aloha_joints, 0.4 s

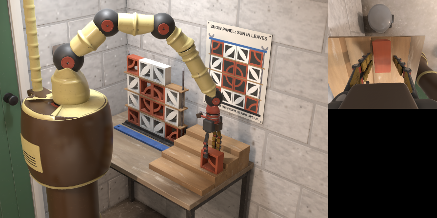R joints 35 48 36 66 -1 30 50, 555 -369 155, -1 -1 -100, -99 -11 1, 69. Torso joints 410. Base. Camera -917 -1638 1255, 61 67 -41, 74 -67 1
[0.611, 0.836, 0.629, 1.153, -0.018, 0.519, 0.867, 0.52, 0.410, 0.000, 0.000, 0.000]

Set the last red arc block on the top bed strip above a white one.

[0.611, 0.835, 0.629, 1.154, -0.018, 0.518, 0.867, 0.28, 0.410, 0.000, 0.000, 0.000]
